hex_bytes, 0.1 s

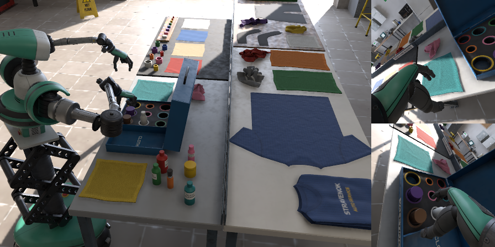R -328 1068 1645, 2 100 -2, 68 0 73, 84, tips 15 -3 124, 24 96 125, 6 96 125, -10 41 66, -21 39 60. L -389 1008 1990, 1 100 0, -99 1 -11, 66, tips 15 -6 125, 23 -88 126, 6 -87 126, -10 -40 66, -22 -39 59. Base. Camera 2002, 0 58 81, 100 0 0

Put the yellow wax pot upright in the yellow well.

74A7D27847FE7FF8351EF8008008008008008008008008008008008008008008008008008008008008004E7800800800800800800800800800800800800800800800800800800
